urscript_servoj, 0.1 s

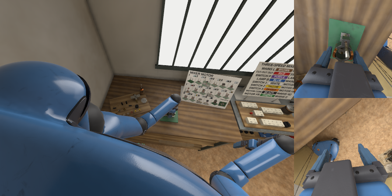R joints 31 15 99 0 -113 -31, 452 -441 201, 0 0 -100, 0 -100 0, 94. L joints -20 19 69 0 -88 -47, 521 58 70, 0 0 -100, -92 -40 0, 69. Torso joints 830. Base. Head 30 58. Camera 90 34 922, 46 27 -85, 50 -87 0
servoj([0.5448, 0.2582, 1.7210, -0.0001, -1.9795, -0.5448]) # right
rq_move(0) # right
servoj([-0.3443, 0.3255, 1.2079, -0.0019, -1.5310, -0.8178]) # left
rq_move(67) # left
set_torso([0.830])
set_base([0.000, 0.000, 0.0000])
set_head([0.5234, 1.0115])

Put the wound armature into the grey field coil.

servoj([0.5444, 0.2574, 1.7231, -0.0002, -1.9804, -0.5445]) # right
servoj([-0.3033, 0.2686, 1.3427, -0.0014, -1.6099, -0.8584]) # left
set_base([0.000, 0.000, -0.0004])
